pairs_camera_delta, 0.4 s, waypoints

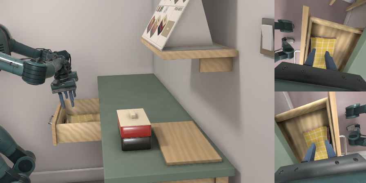R -330 65 1715, 16 95 26, -98 19 -7, 32. L -352 20 1898, 16 95 26, 98 -18 6, 32. Base. Camera 1281, -2 -97 -24

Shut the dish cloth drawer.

R: position x=+0 y=-8 z=-23 rotation rx=+1.3 ry=+0.1 rz=-2.7 grip=+9 | L: position x=-20 y=-2 z=-8 rotation rx=+3.9 ry=+10.3 rz=+1.7 | base forward=+0 left=+0 turn_left=+0.0
